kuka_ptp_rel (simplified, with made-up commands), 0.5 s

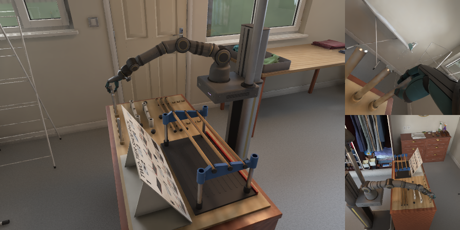R joints 11 66 14 47 -44 22 38, 750 -70 133, 20 -5 -98, 95 -24 21, 9, tips 14 32 103, 19 54 104, 3 53 102. Torso joints 587. Base. Camera 749 1230 704, -24 -82 -51, -96 29 -2

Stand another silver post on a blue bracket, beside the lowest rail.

PTP_REL {A1 0.30, A2 -20.50, A3 -0.52, A4 24.34, A5 -1.71, A6 -3.39, A7 5.36}
GRIP(0.0)
